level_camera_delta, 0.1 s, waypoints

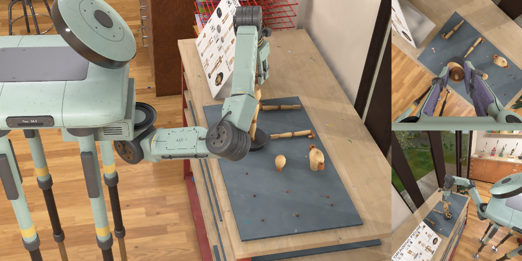R 203 998 1409, 19 95 23, 76 0 -64, 31. Base. Camera 1293, 0 66 75, 100 -1 0

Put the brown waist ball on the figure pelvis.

R500505501500499500489 B500500500
